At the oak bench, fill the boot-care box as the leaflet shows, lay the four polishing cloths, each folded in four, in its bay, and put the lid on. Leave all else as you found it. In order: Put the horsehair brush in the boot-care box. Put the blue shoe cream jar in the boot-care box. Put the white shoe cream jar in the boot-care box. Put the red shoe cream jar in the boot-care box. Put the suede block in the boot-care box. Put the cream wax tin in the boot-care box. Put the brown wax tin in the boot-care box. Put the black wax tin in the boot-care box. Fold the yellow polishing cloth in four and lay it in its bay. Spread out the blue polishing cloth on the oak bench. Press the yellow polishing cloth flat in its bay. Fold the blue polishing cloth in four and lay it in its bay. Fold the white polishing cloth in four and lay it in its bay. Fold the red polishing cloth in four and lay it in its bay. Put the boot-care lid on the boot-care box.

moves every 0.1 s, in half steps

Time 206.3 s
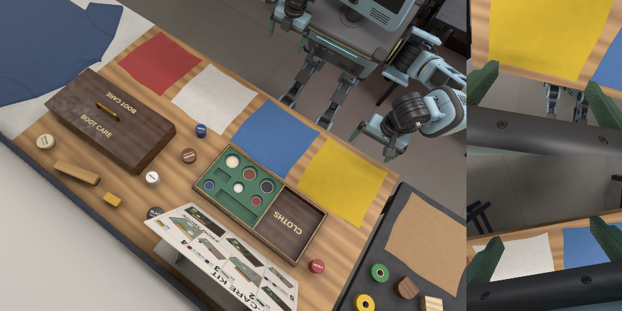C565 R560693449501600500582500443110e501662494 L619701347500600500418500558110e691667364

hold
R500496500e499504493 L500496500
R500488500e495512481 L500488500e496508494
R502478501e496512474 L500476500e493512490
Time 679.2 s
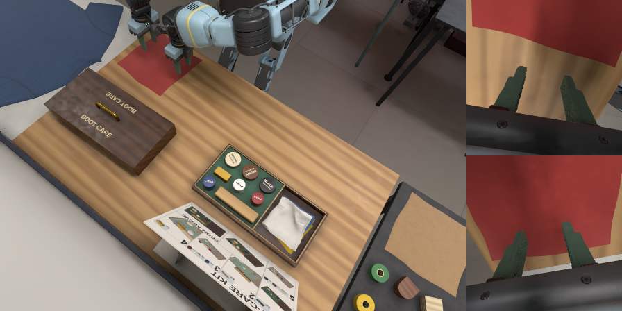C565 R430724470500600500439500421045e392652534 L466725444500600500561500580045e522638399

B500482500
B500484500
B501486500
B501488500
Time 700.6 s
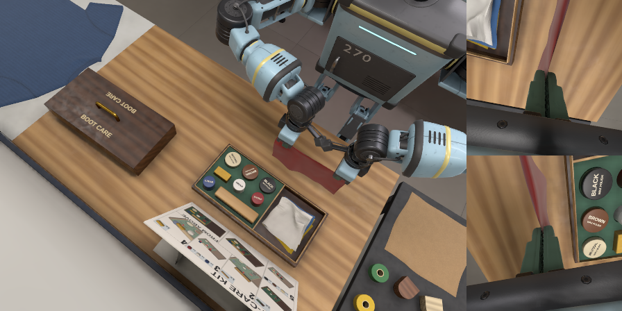C565 R555704351500600500442500418002e510645414 L592705326501600500558500581002e665629310

hold
hold
hold
hold
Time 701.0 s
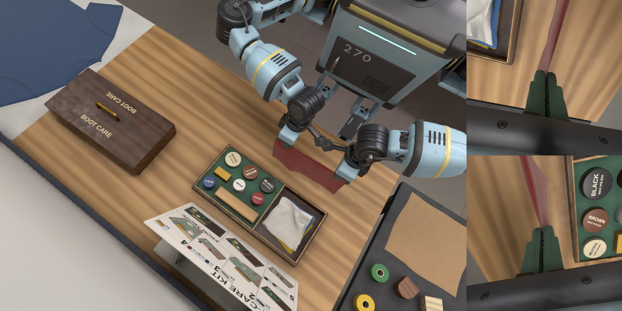C565 R555704351500600500442500418002e510645414 L592705326501600500558500581002e665629310

hold
R499508497 L499510497
R497520497 L497520497
R497530497 L497528497
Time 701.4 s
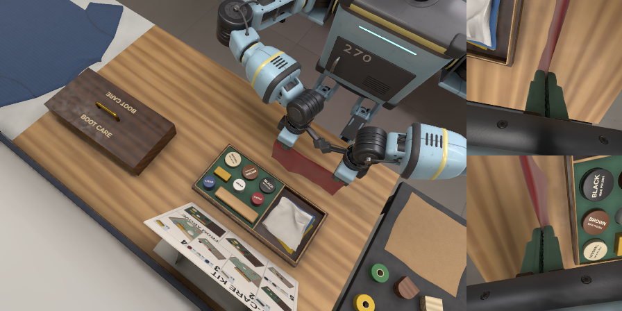C565 R555706351500600500442500418002e511646414 L592707326501600500558500581002e664630309

R500532500 L499532497
R507532510 L506532507
R512530516 L512530516499500502500
R515526522 L515526522
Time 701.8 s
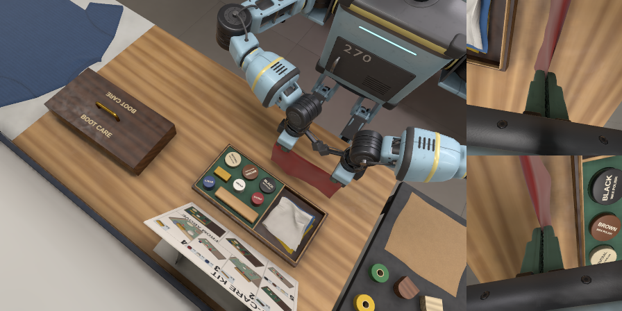C565 R557714353500600500442500418002e511649414 L594714328500600500558500581002e664634309

R516524524497500501500 L516524524497500503500
R516520524494500504500 L516522524493500506500e504496500
R518520523490500507500 L516520522490500507500
R518518523488500508500 L516518522488500508500
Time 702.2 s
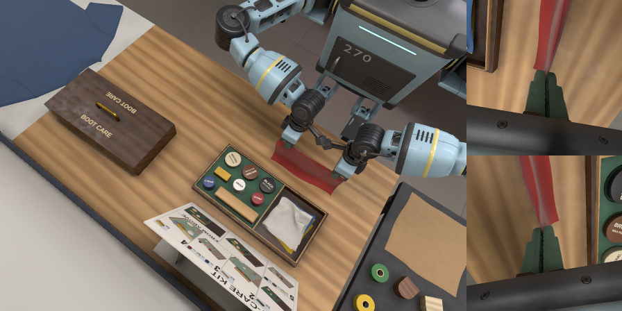C565 R560719358496600494442493419002e510652416 L597719333496600494558507581002e665634309

R516520522488500508500 L515520522488500508500
R516520522488500508500 L515520522487500510500
R516520522485500509500 L515522522485500509500
R515520520485500509500 L515522520485498509500
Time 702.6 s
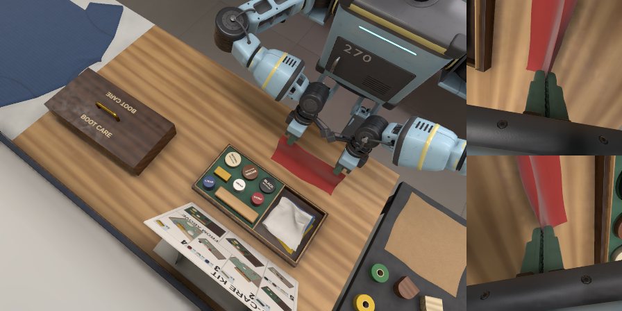C565 R564723363489598484443480420002e509654417 L601724337489598483557520580002e665635308

R514522519484500511500e504510495 L513524521485500509500
R514524519484500511500e506510492 L514524519484500511500
R514524519485500509500 L514524519486500511500
R515524520488500508500 L514524519487500510500
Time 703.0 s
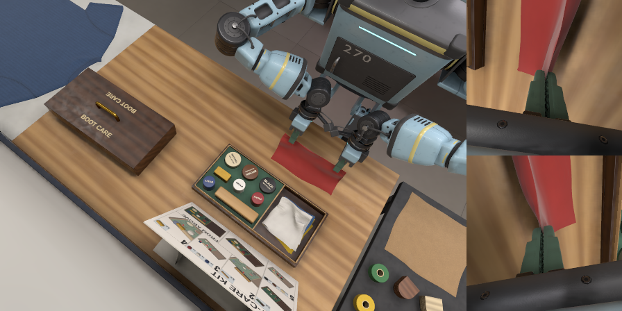C565 R567729367481595473445467423002e510657416 L604729342481594473555533577002e662639308

R514522519488500508500 L512524518488500508500
R514524519490500509500 L512526518488500508500
R514526519490500509500 L512526518488500508500
R514528519489500506500 L512526518490500507500
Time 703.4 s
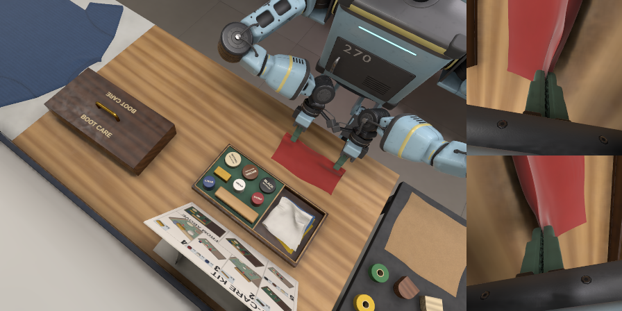C565 R569734370476591467447459426002e512663414 L606734345476591466553542574002e658646309

R512526516489500506500 L512526516490500507500e479530508
R510520513493500506500 L511522514491500505500
R507514510494500504500 L508516512494500504500
R504508506
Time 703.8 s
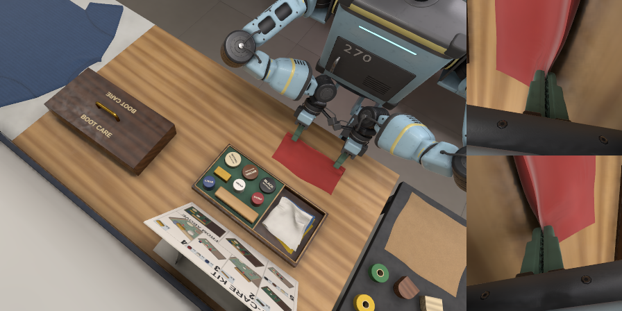C565 R572739374472588460449452429002e515668413 L609739349472588460551548571002e655652311

hold
R500500500
hold
R500500500500500500517 L500500500500500500517
hold
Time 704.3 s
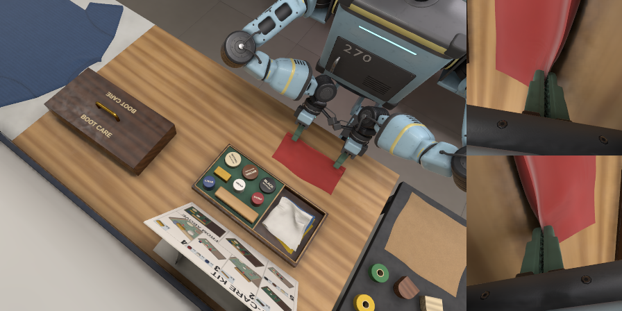C565 R572739374472587460449452429002e515669413 L608739349472587460551548571003e655652311

hold
hold
hold
hold
R505494509503500499500 L506494507503500497500
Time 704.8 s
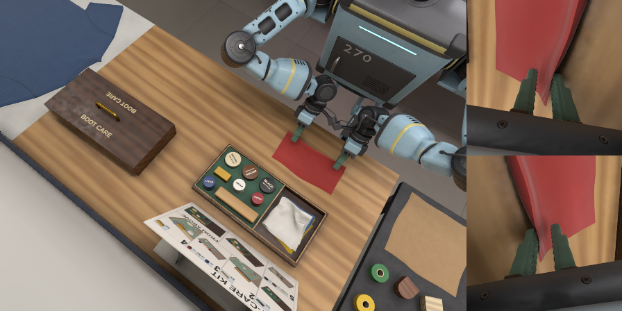C565 R572738374472588460449452429019e515669413 L609739349472588461551548572019e655652311

R509484515508500497505 L511484514506500496505
R512472516511500494500 L512472516510500493500
R511466516513500490509 L511466516513500490506
R505462509519500486500 L505462509519500486500
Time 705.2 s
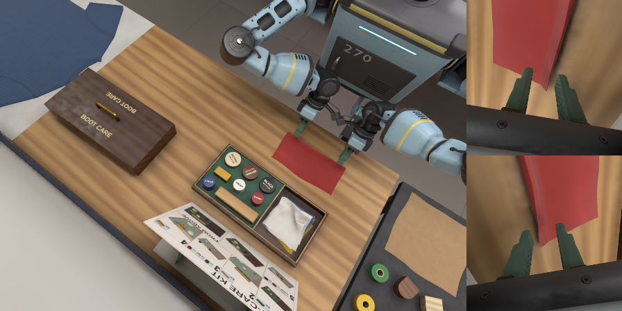C565 R574732377478592469447462425030e514666413 L611733352478592468553539575030e657648310

R499462502522500485503 L501462503522500485503
R497468497518500488500 L499468497518500488500
R499478497512500492500 L498476499513500490500e514468497
R501488498506500496500 L498488499507500494500e504480500
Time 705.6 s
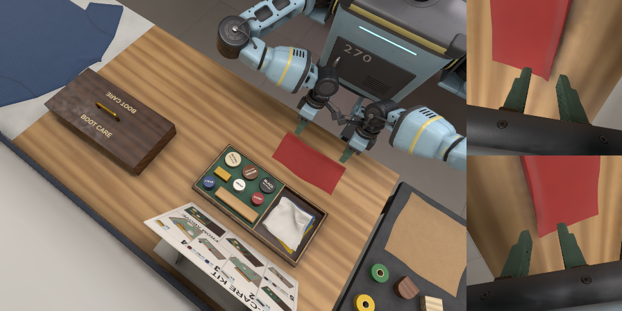C565 R574726377486597480444475421033e511660415 L611726352486597480556525579033e662639309

Le500492500
L500500500
hold
R500500500500502500500 L500498500500502500500
R500500500498508499500e500496500 L495498496503508499500
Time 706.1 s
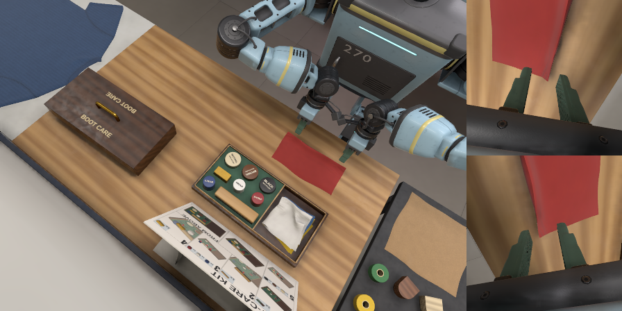C565 R574726377486597480443476421033e511659415 L611726352486597480557524579033e662638309

R498498499495516498504e499500502 L491496490504516495504
R499496497492524494500 L489494486508524492500
R500498500492528494506 L487494485509530489506
R500496500491530496500 L485490485509532489500
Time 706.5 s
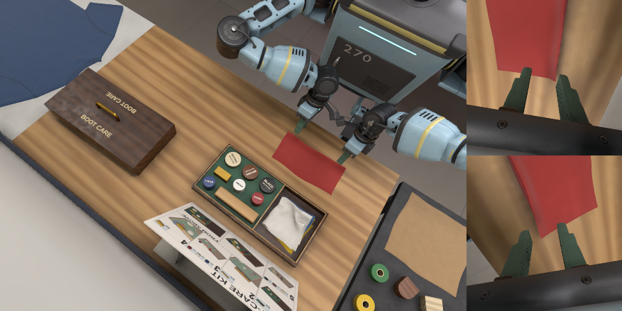C565 R574725377485596478430474433033e510661416 L609725349489599487571517569033e664635309

R501498498489530495508 L485492485509532489509
R502498496489530495500 L486494483509532489500
R503498497489532495503 L485494485509532489500
R506498496492532494500e507512494 L484494486508532491500
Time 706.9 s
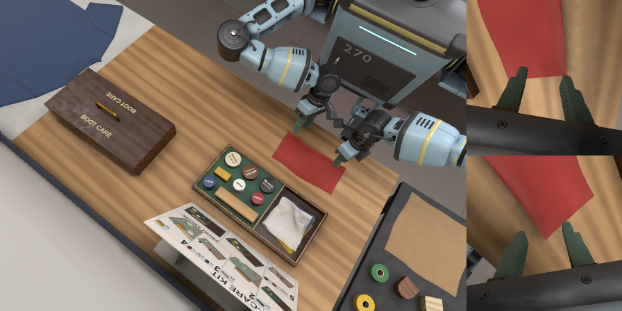C565 R574725376483595473416471454044e511665416 L605723346496600496586506551042e664633309

R506500496492530494500 L482496486508532491504
R509500495490530493500 L480498487508534492500
R511500494488532493504 L478500486506534496500
R512502492489532491500 L475500487505534498500e486504503
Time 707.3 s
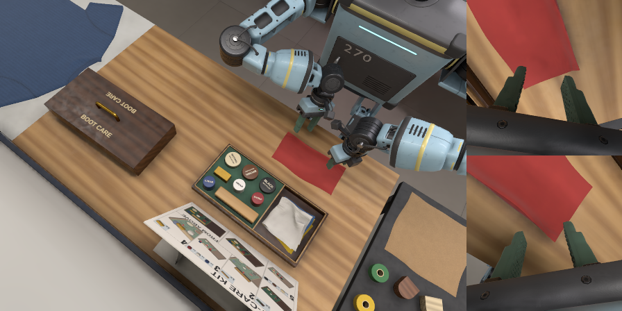C565 R576725375481594470406473477048e513669415 L601723343501600502596499527046e662634309

R514502493491530492500 L473502488507534499504e481504505
R514502493491530492500 L470504489507534499500e481514503
R516502489491532492504 L472504490507534499500e481518503
R517504490489532491500e520518485 L472506490505534498500e478516506
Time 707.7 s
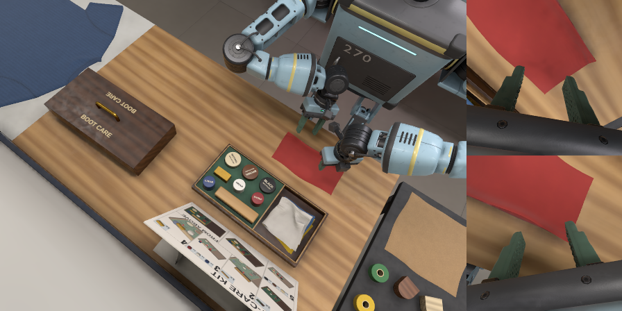C565 R579725373479593468402479502052e517674413 L594723341503600507600497502050e658637310

R517504490489532491500e519504482 L472504490505534498504e477514507
R517506490491530492500e519496478 L473506492507534499500e477516507
R517506486491530492503e520492474 L474506495507534499500
R522508479491532492500e525492467 L472512499507534499500
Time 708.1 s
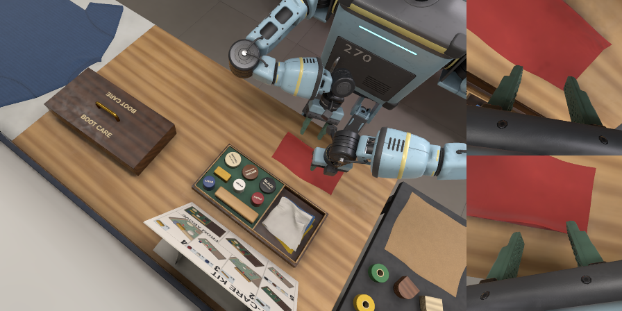C565 R583726371477591466405486527055e521674408 L588725339507599511597496475054e652640312

R525508472491532490500e530494467 L469516502508534501500
R527512464491530490500e533506471 L469522511510534502500
R529514458491528492500e534504471 L470524513511532500500
R524512465492524492500e530492472 L477522514508526501500
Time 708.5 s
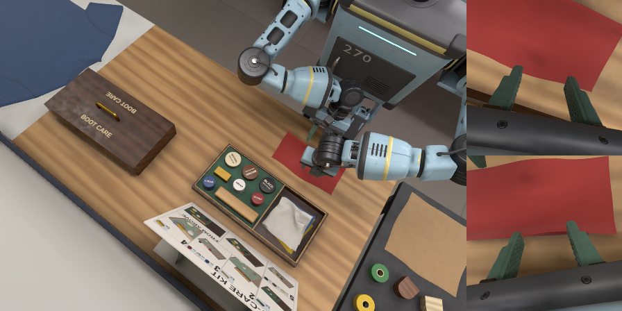C565 R589729363475590465413495549055e528674401 L581729341510598516587499452054e645646314

R516508472494518493500e520492480 L483514510505518502500
R508506486 L493510506502510501500
R503500497498502499500
L500498500500500500500
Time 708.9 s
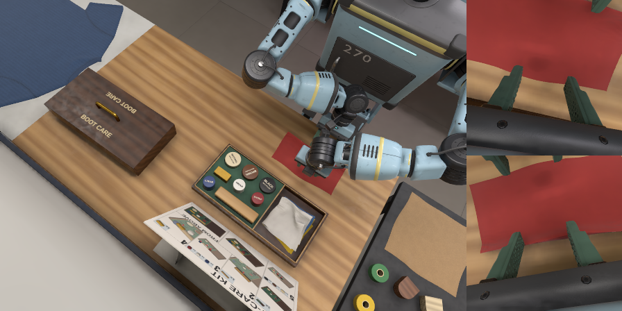C565 R591730359474590464418499557055e531673398 L579731342511598517583501444054e643649316

L500500500
R500502500 L500502500
R497508501 L501508503
R497516501 L502516505
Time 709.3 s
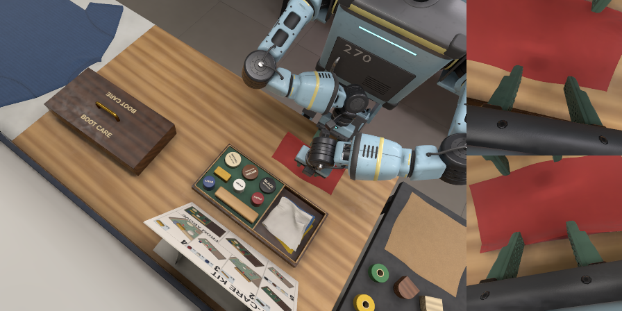C565 R591731360474590464418499557055e531674398 L579732343511598517583501444054e643649316

R498522504 L501522507
R498526504 L501526507
R497528501 L502530505
R499528502 L502530505
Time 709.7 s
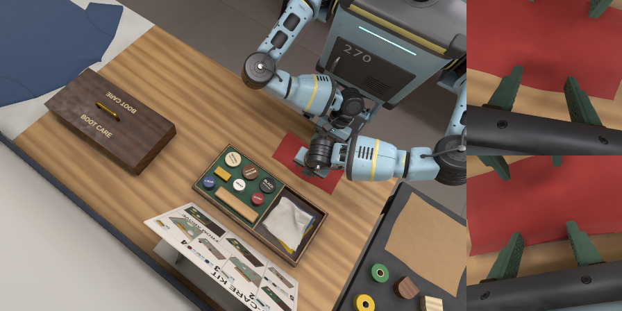C565 R591736360474590464418499557055e531677400 L580737344511598518583501444054e642653316

R501524503 L501524503
R500516500 L500516500
R500508500 L500510500
hold
